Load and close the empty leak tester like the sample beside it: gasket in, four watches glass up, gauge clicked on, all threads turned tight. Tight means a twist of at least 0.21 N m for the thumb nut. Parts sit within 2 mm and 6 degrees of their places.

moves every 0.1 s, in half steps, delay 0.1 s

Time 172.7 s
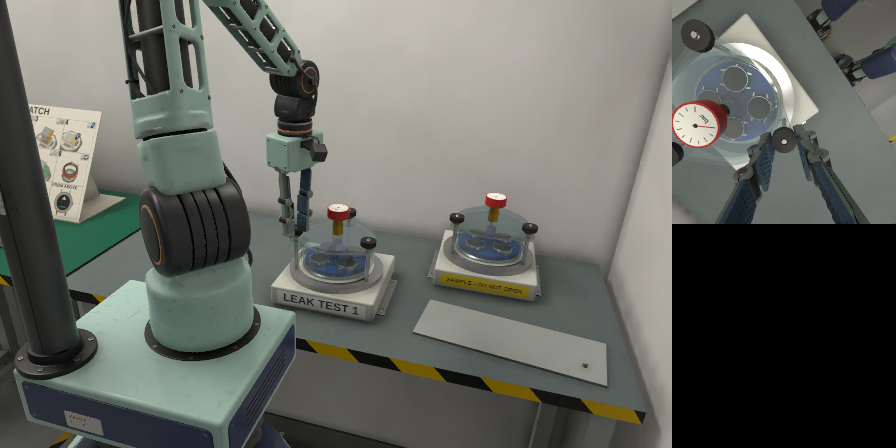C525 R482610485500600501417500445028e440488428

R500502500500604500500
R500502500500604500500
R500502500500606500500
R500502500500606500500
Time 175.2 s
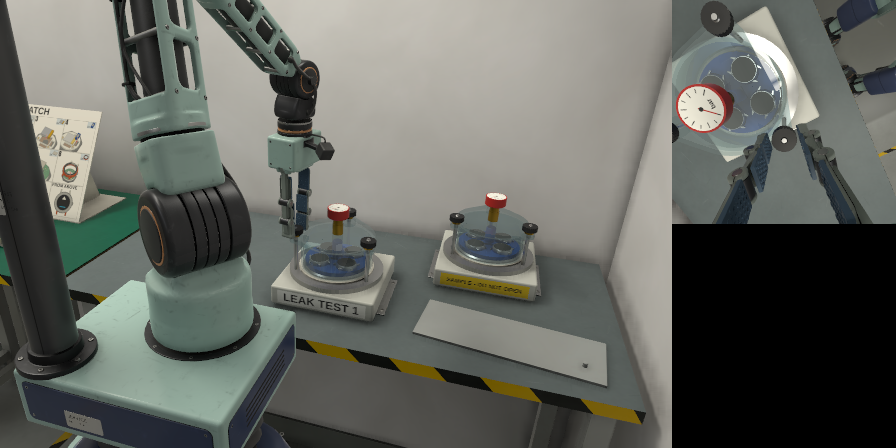C525 R482610485500600501469501405036e444487426

R499500501500396500500
R500500500500398500500e519494494
R500500500500398500500
R500500500500398500500
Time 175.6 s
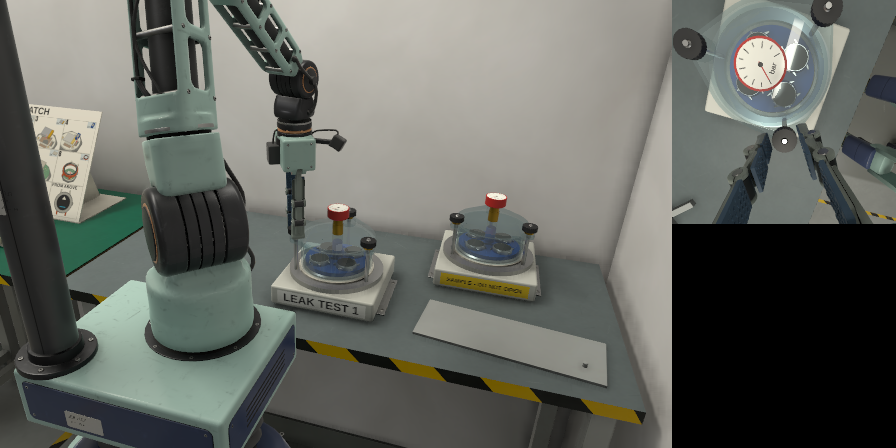C525 R482610485500600501544501410036e449486425

R500500500500398500500
R500500500500398500500
R500500500500396500500
R500500500500396500500
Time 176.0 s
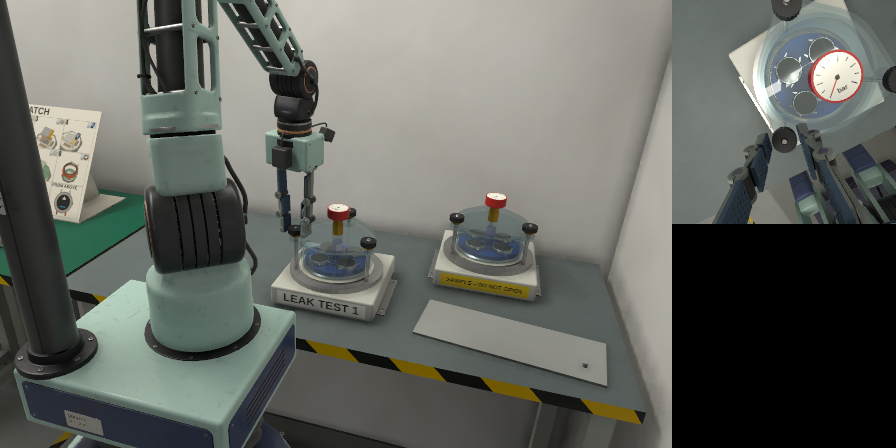C525 R482610485500600501594500467036e453485423

R499500499500398500500
R499500499500398500500e507500499
R500500500500398500500
R500500500500396500500
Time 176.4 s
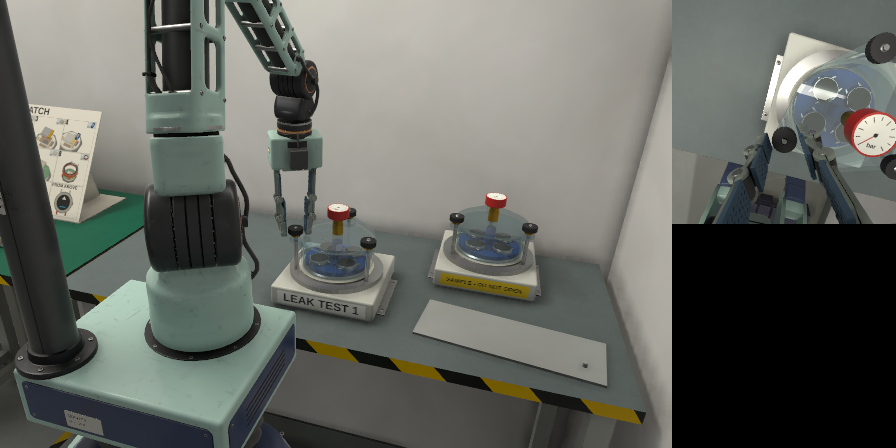C525 R482610485500600502591499542036e455485422

R501500499500398500500
R501500499500398500500
R500500500500396500500
R500500500500398500500
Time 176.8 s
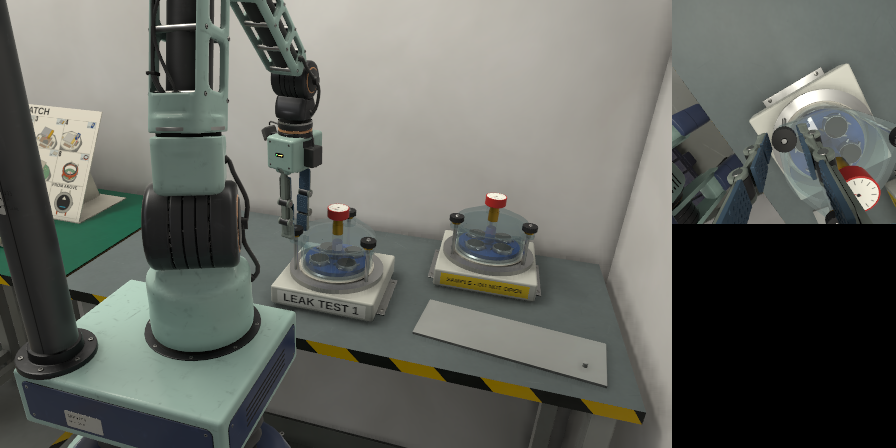C525 R482610485500600501535499594036e458484422

R500500500500398500500
R500500500500396500500
R501500501501398499500e501500499
R500500500501398499500
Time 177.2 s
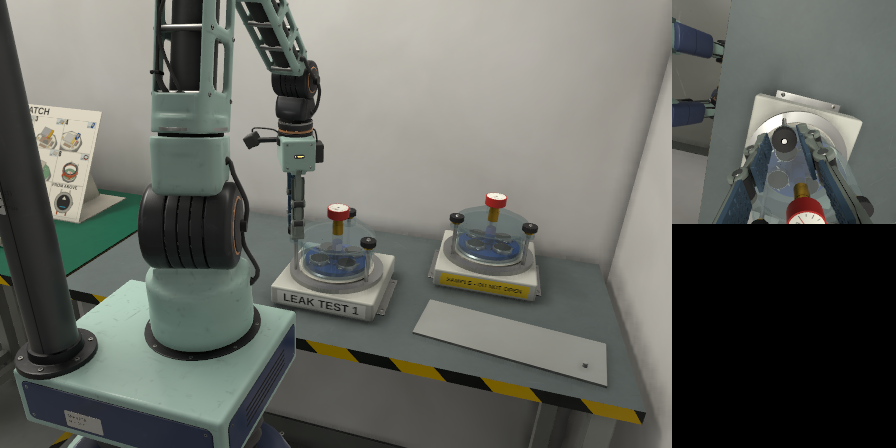C525 R482610485500600501460499592036e460484421

R497500500500402500500
R500500500500426500500
R501500501500452500500
R500500500500478500500
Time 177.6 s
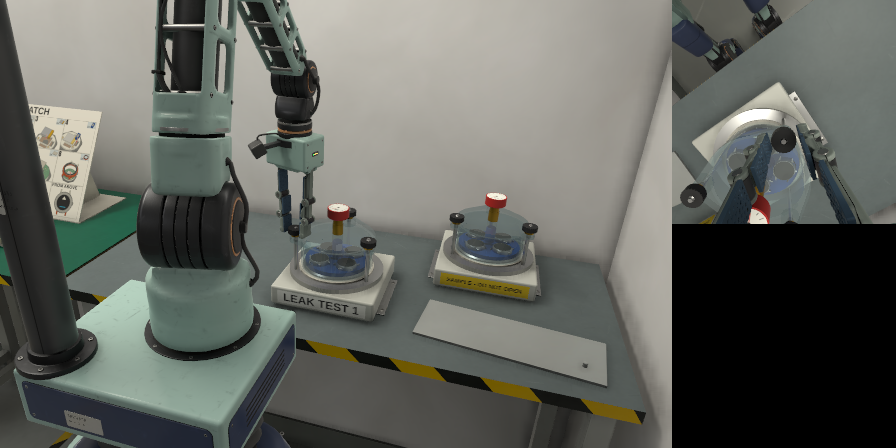C525 R482610485500600501414499551036e461484421

hold
R500500500
R500500500500502500482
hold
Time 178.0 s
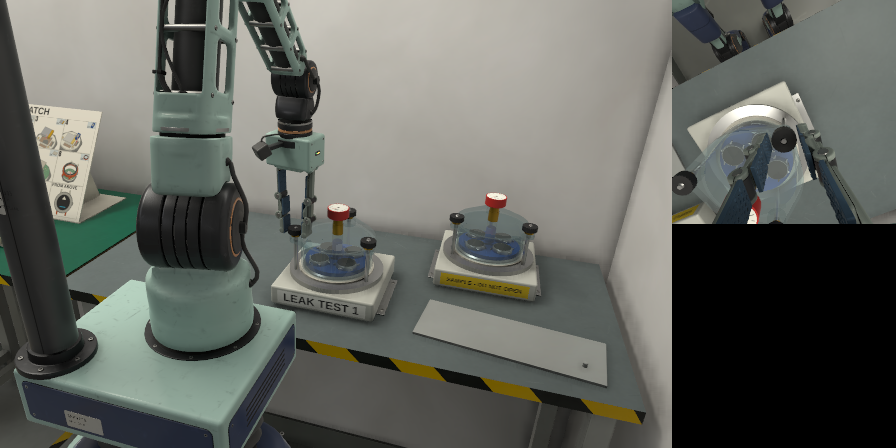C525 R482610485500600501411500546034e461484421

hold
hold
hold
hold
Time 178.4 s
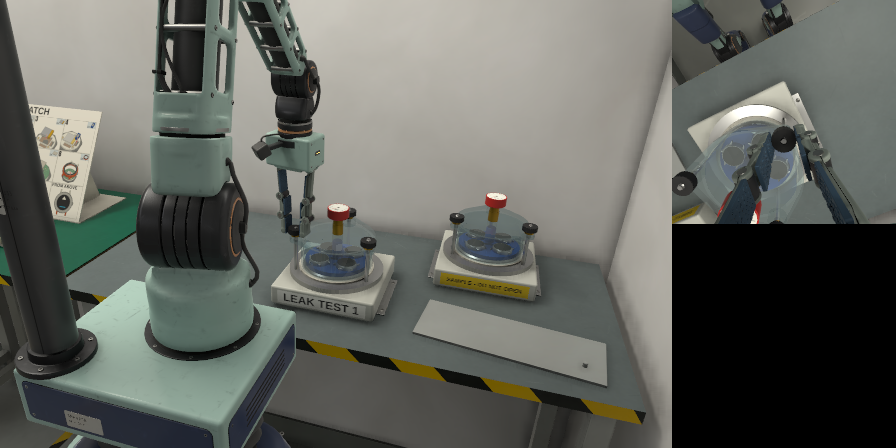C525 R482610485500600501411500546029e461484421

R500500500500530500500
R500500500500564500500
R500500500500586500500
R500500500500598500500
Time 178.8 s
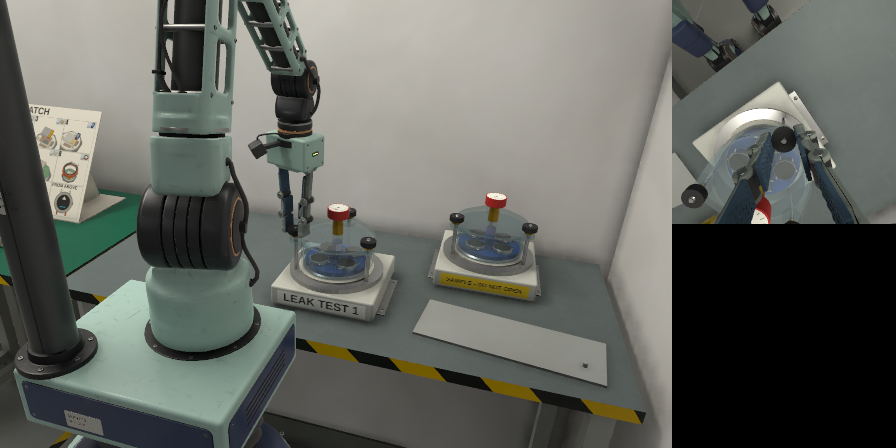C525 R482610485500600501430499571029e460484421

R500500500500604500500
R500500500500604500500
R500500500500606500500
R500500500500606500500
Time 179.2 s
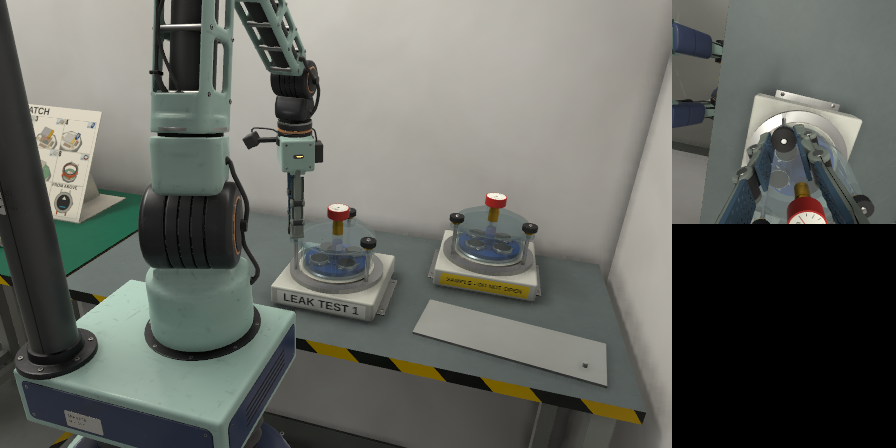C525 R482610485500600501509499600029e459484422

R500500500500604500500e484502504
R500500500500604500500
R500500500500606500500
R500500500500606500500
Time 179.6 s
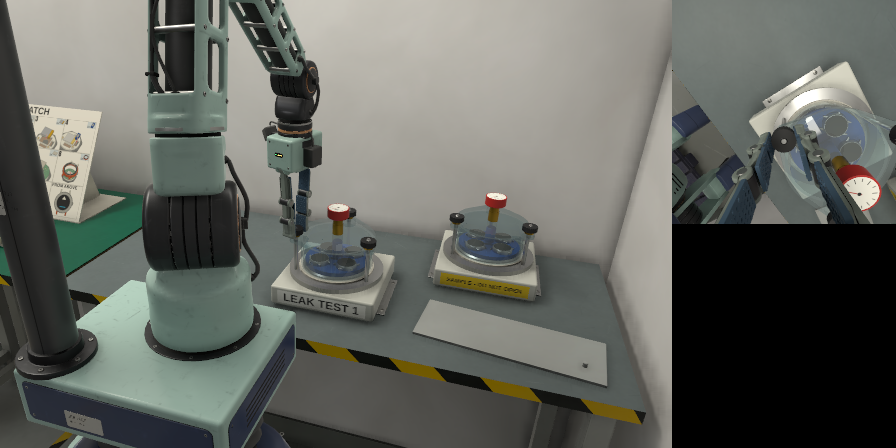C525 R482610485500600501577499564029e456485422

R500500500500604500500
R500500500500604500500
R499500501500604500500
R499500501500606500500
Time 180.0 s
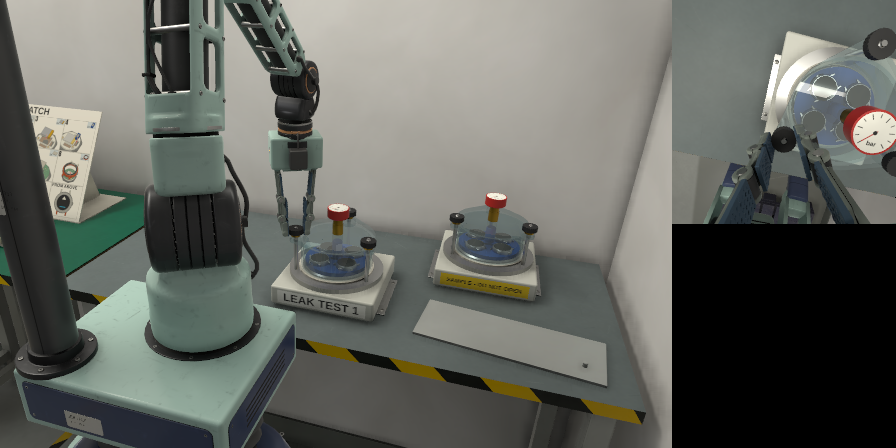C525 R482610485500600501600500501029e454485423

R499500501500606500500e478504506
R500500500500604500500
R500500500500602500500
R500500500500604500500
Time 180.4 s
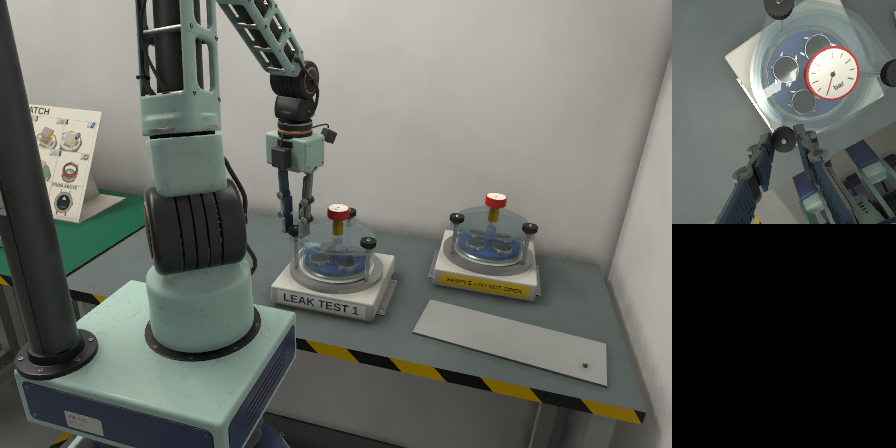C525 R482610485500600501572501430029e450486424

R500500500500606500500
R500500500500606500500
R500500500500604500500e468508513
R500500500500604500500
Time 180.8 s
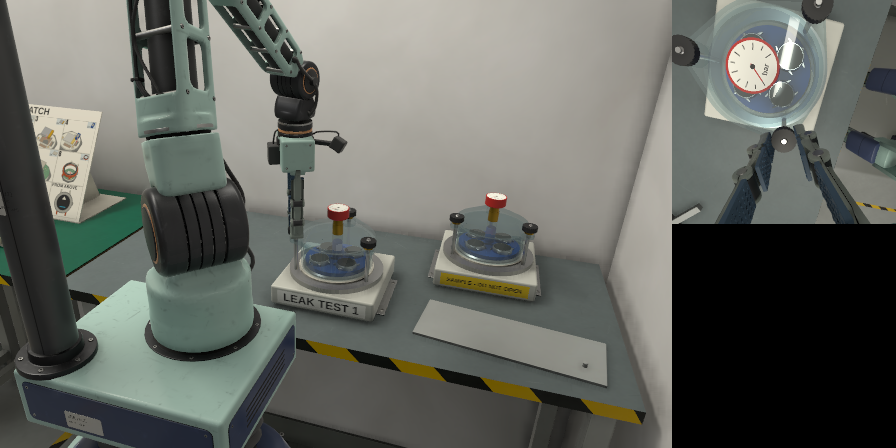C525 R482610485499600501491501400029e445487426

R500500500500604500500
R500500500499604499500
R500500500499604499500
R500500500500604500500
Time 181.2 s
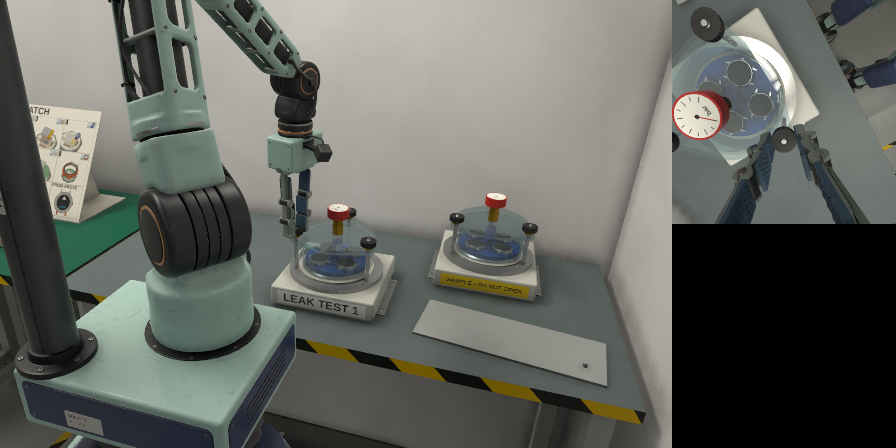C525 R482610485499600501430500429029e437490429

R500500500500604500500
R500500500500604500500e448530526
R500500500500604500500
R500500500497604500500
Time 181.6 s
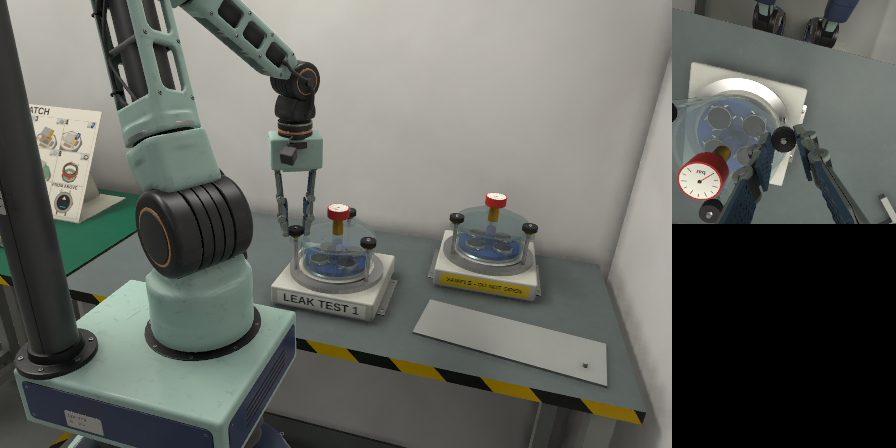C525 R482611485499600501400499499029e427495434

R500500500499604501500
R500500500500600500500
R500500500500576500500e454544526
R500500500500546500510e458544525
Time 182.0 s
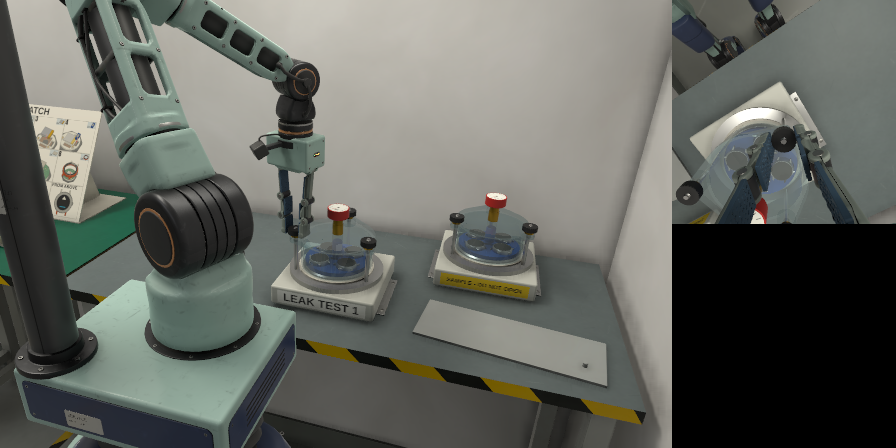C525 R482611485499600501430498571029e416504440

R500500500499522499507
hold
hold
hold
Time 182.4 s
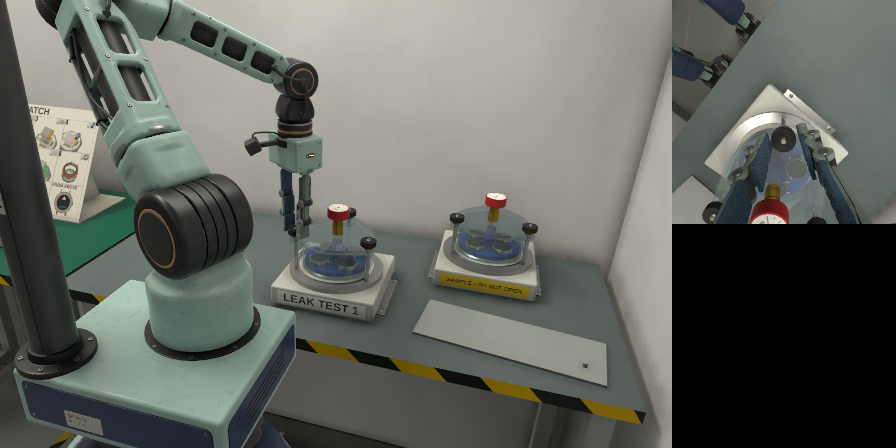C525 R482611485499600500437499578036e413508442

hold
R500500500500468500500
R500500500500436500500
R501500499500414500500
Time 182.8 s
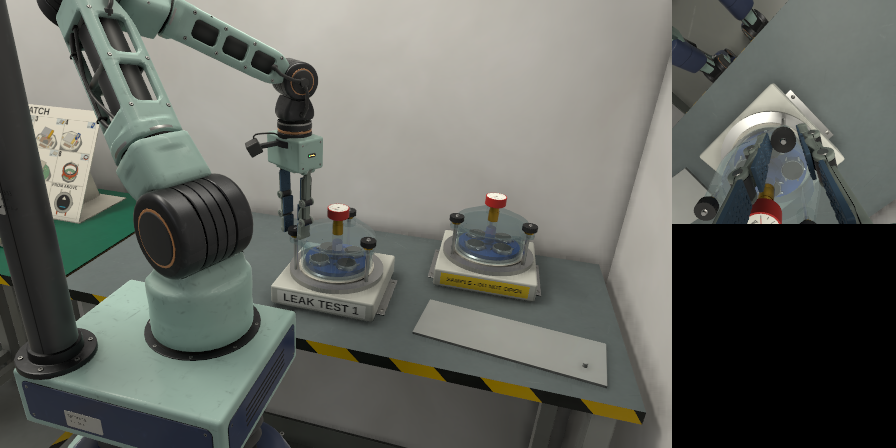C525 R482611485499600500421499561036e416505440

R500500500500402500500
R500498500500398500500
R500498500500396500500
R500500500500396500500
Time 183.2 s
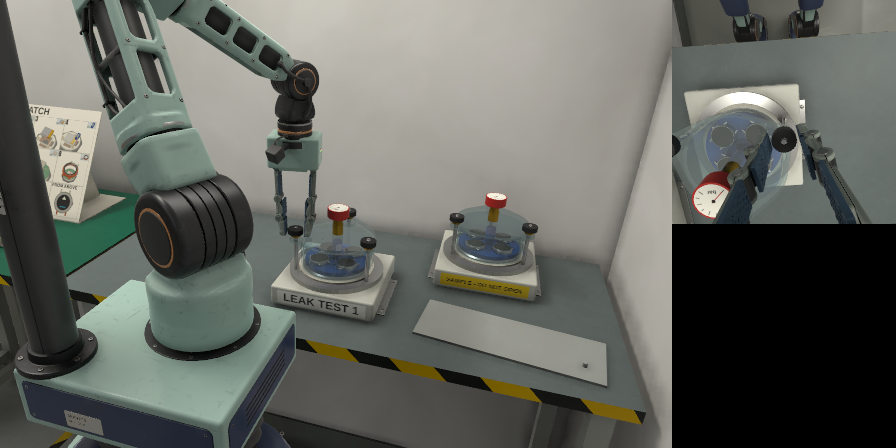C525 R482611485499600500401499490036e426496434

R500500500500396500500
R500500500500396500500
R500500500500396500500e542480481
R500500500500396500500
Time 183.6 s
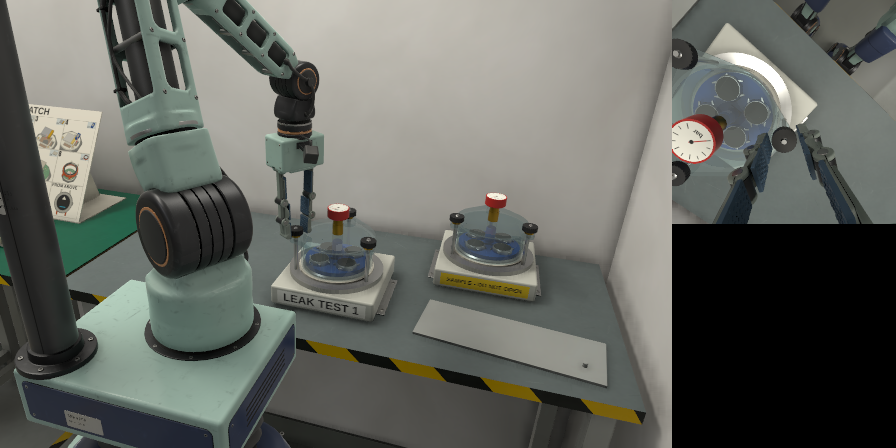C525 R482611485500600501437500423036e436490430

R499498501500396500500
R500498500500396500500
R500500500500396500500
R500500500499398501500e526492493
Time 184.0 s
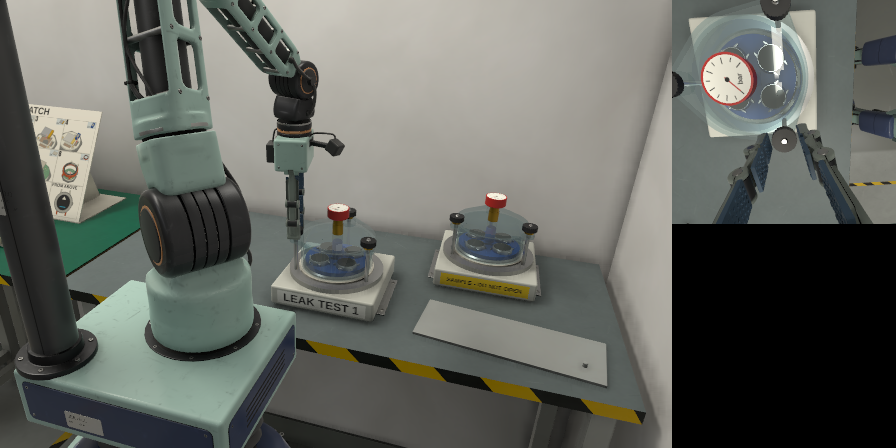C525 R482610485500600501520501402036e444487426

R500500500499396501500
R500500500500396500500
R500500500500396500500
R499500499500396500500
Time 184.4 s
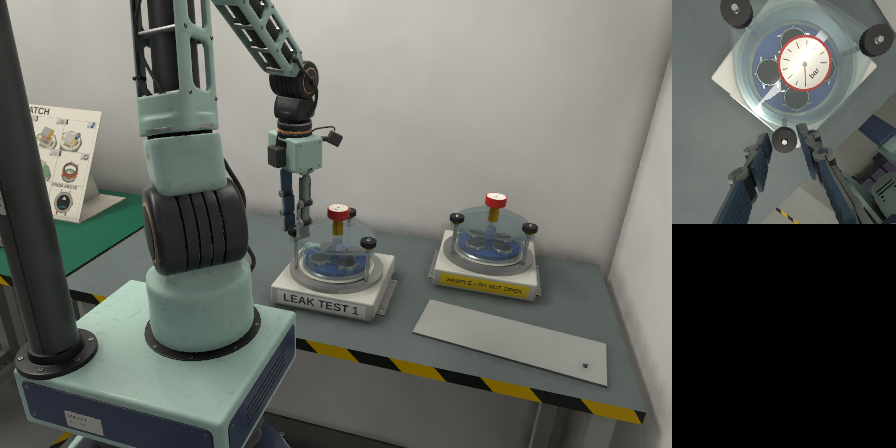C525 R482610485500600501577501437036e450486424

R500500500500396500500e514496495
R500500500500398500500
R500500500500396500500
R500500500500396500500
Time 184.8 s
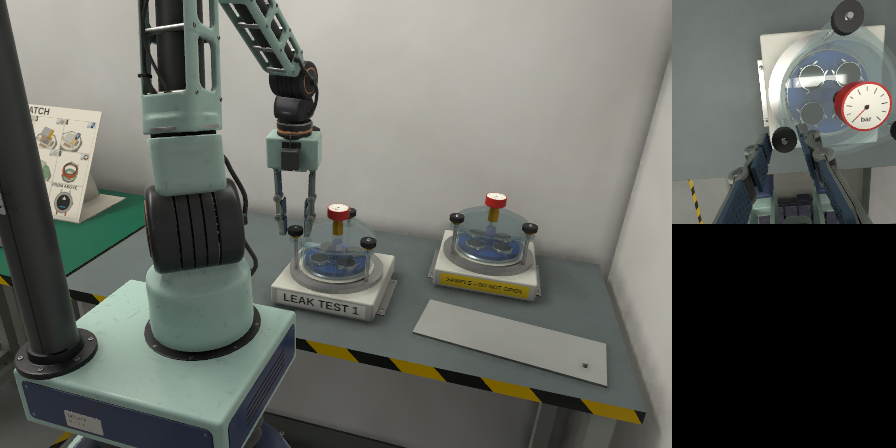C525 R482610485500600501600500509036e453485423

R500500500500394500500
R500500500500394500500
R500500500500396500500
R500500500500398500500e504500499
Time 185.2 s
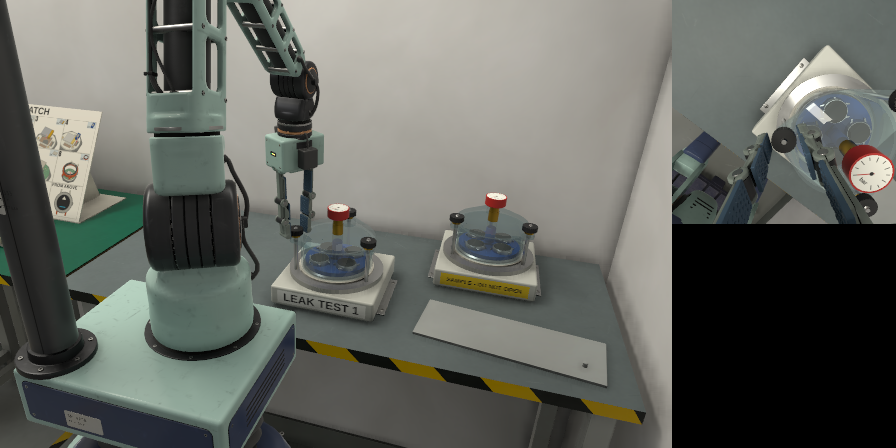C525 R482610485500600502563499577036e457484422

R500500500500396500500
R500500500500396500500
R501500499500398500500
R500500500500396500500
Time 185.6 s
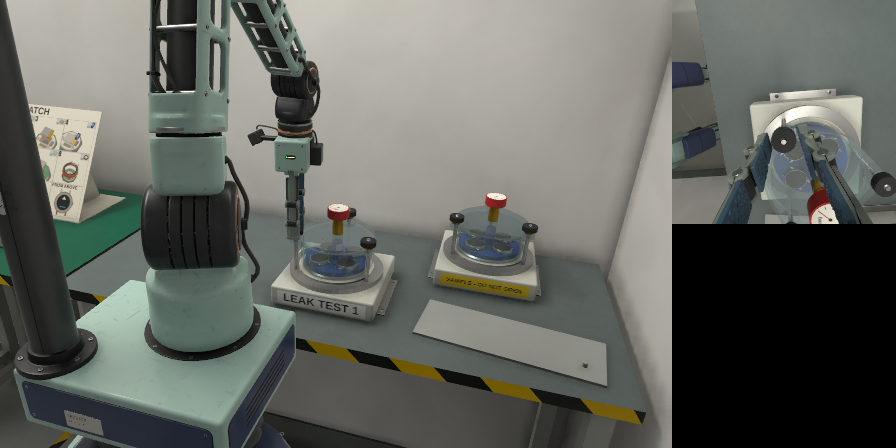C525 R482610485500600501481499598036e458484422

R500500500500394500500
R500500500500396500500
R500500500500402500500
R500498500500426500500
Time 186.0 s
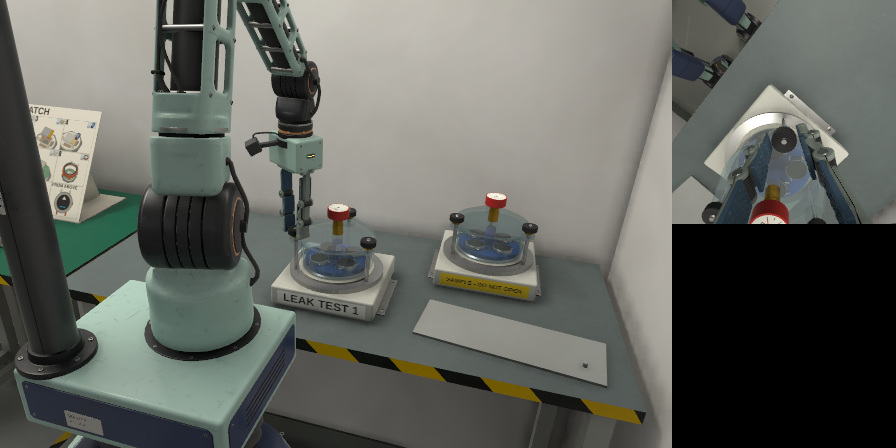C525 R482610485500600501424499565036e461484421

R500498500501452499500
R500500500501478499500
R500502500500494500500
hold
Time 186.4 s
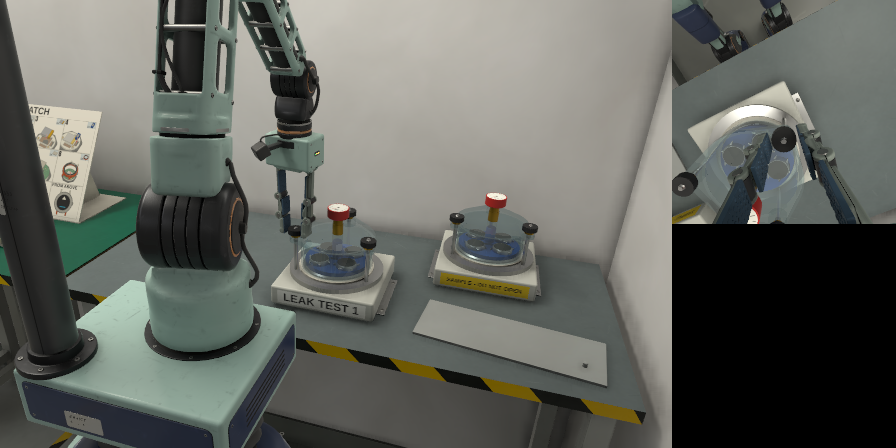C525 R482610485500600501411500546036e461484421

R500500500500502500482
hold
R500500500500500500500
hold
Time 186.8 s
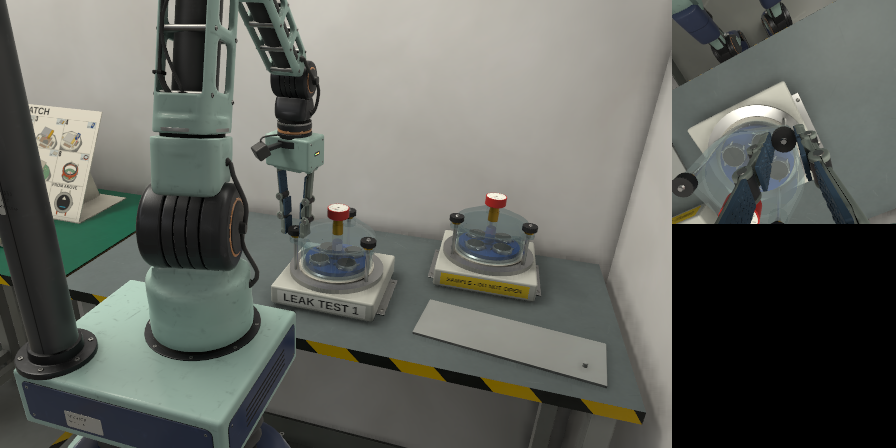C525 R482610485500600501411500547028e461484421

hold
hold
R500500500500532500500
R500500500500564500500e488500505
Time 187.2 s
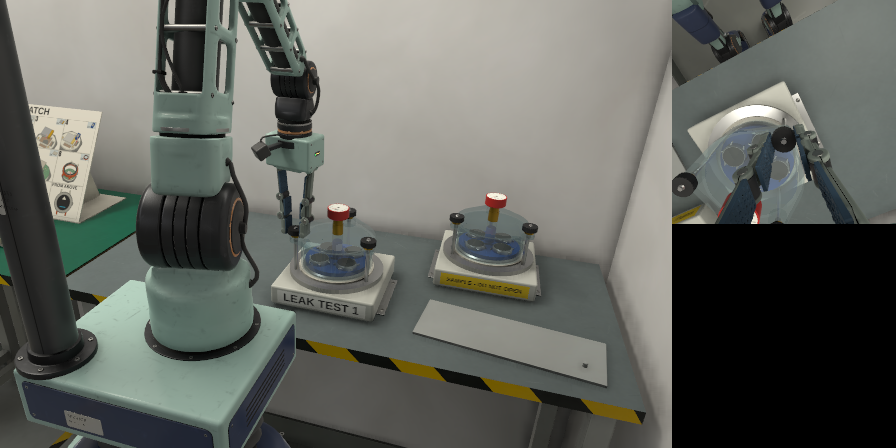C525 R482610485500600501416500554028e461484421

R500500500500586500500
R500500500500596500500
R500500500500602500500
R500500500500604500500
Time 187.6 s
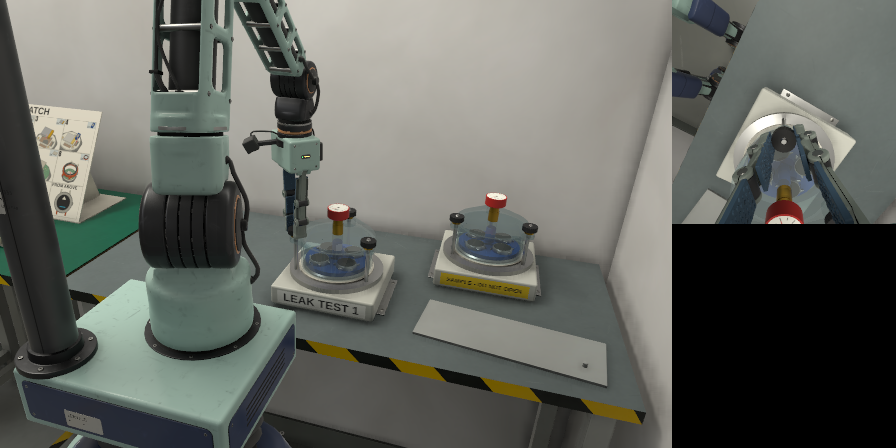C525 R482610485500600501470499595028e459484422

R500500500500604500500
R500500500500602500500
R500500500500604500500
R500500500500604500500
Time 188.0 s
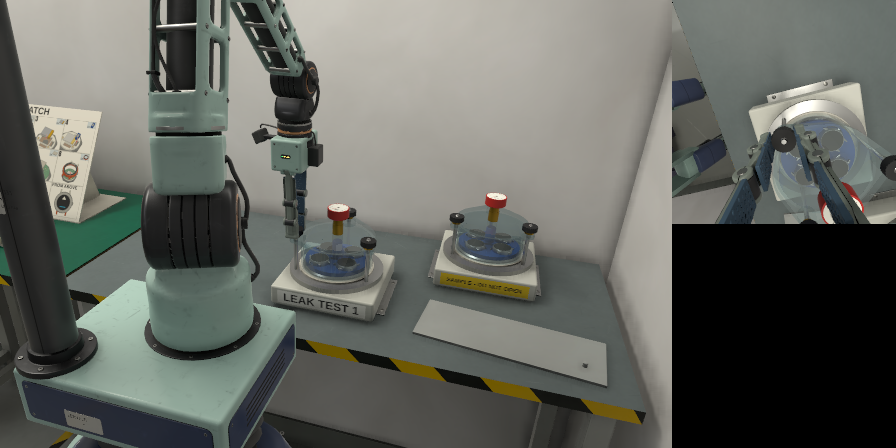C525 R482610485500600501546499589028e457484422

R500500500500602500500
R500500500500604500500e483504502
R500500500500604500500
R500500500500604500500
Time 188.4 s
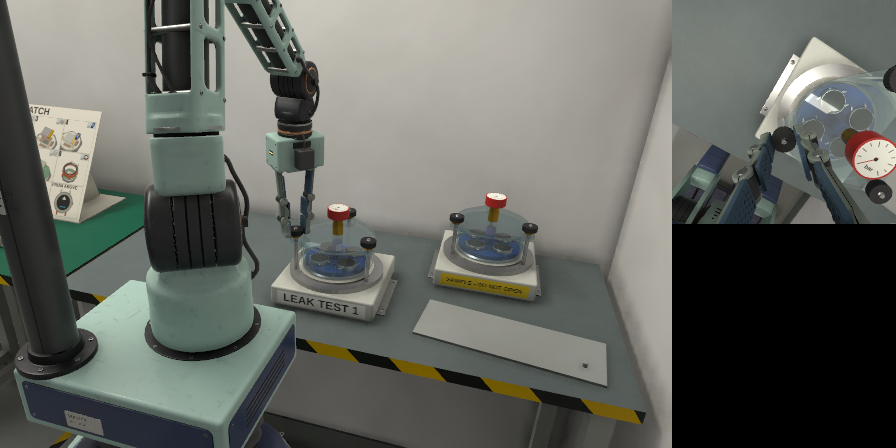C525 R482610485500600501598500522028e454485423

R500500500500604500500
R500500500500602500500
R500500500500604500500
R500500500500604500500e477502507
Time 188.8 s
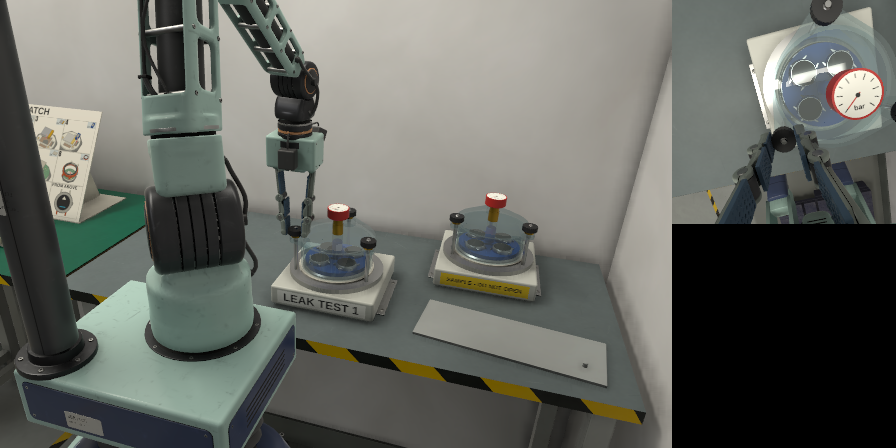C525 R482610485500600501590501456028e451486424

R500500500500604500500
R500500500500604500500
R500500500500604500500
R500500500500604500500
